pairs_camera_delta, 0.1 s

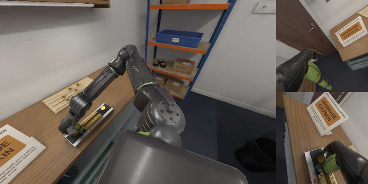R -333 216 491, 1 74 68, -98 13 -13, 21, tips 15 22 124, 15 72 125, 6 43 74, -10 41 66, -21 40 57. L -429 346 -93, 0 74 67, 94 23 -25, 96, tips 15 12 123, 21 -106 124, 4 -106 125, -13 -107 122, -28 -104 102. Base. Head -70 42. Camera 538, 0 -74 -67

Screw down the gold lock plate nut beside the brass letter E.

R: position x=-2 y=-1 z=+0 rotation rx=-0.2 ry=-8.9 rz=-8.0 grip=-1 thumb thumb_x=+0 thumb_y=+0 thumb_z=+0 index index_x=+0 index_y=+0 index_z=+0 middle middle_x=+0 middle_y=+0 middle_z=+0 ring ring_x=+0 ring_y=+0 ring_z=+0 little little_x=+0 little_y=+0 little_z=+1 | L: position x=+0 y=+0 z=+0 rotation rx=+0.0 ry=+0.0 rz=-0.1 | base forward=+0 left=+0 turn_left=+0.0
